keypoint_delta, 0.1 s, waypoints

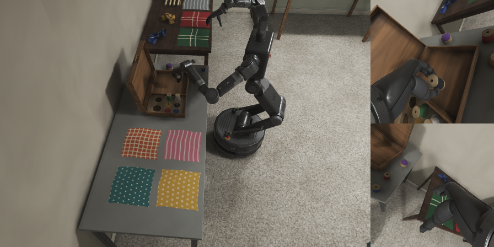R 230 1214 2046, 0 100 -1, -99 0 17, 96, tips 15 -12 123, 21 106 124, 4 106 125, -13 107 122, -28 104 102. L -77 1399 1577, 0 100 0, 70 0 -71, 29, tips 15 -23 124, 24 -69 125, 6 -66 125, -10 -43 56, -22 -42 51. Base. Camera 2336, -1 78 62, 100 2 0

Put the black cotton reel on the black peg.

R500500499501500502501500503 L494500430491500507511501486t503480495i499509498m500508497r500500500l501501501
